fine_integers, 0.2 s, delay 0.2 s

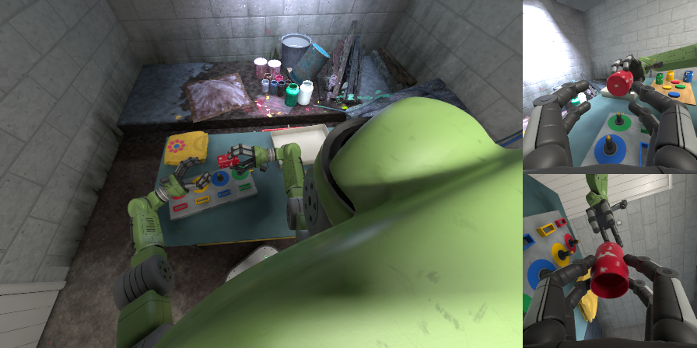R 490 -190 205, 48 88 1, 20 -12 97, 37, tips 19 -26 146, 18 26 146, -18 25 145, -18 -26 146. L 520 -69 212, 4 -100 7, -99 -5 -14, 61, tips 18 39 147, 18 -38 147, -18 -38 147, -18 38 147. Base. Head -37 60. Camera 86 -40 813, 39 -30 -87, -60 -80 0
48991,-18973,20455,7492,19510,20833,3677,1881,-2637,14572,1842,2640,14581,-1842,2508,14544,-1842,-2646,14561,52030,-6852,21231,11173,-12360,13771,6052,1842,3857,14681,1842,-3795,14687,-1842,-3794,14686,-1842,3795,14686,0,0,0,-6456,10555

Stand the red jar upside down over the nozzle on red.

47066,-17676,19910,6680,20243,20931,2224,1780,-898,13977,2042,-159,13530,-1642,109,13694,-1642,54,13511,50744,-6749,20519,10420,-13165,13160,6079,1842,3845,14680,1842,-3822,14689,-1842,-3822,14689,-1842,3821,14689,-7,-4,1,-6453,10555
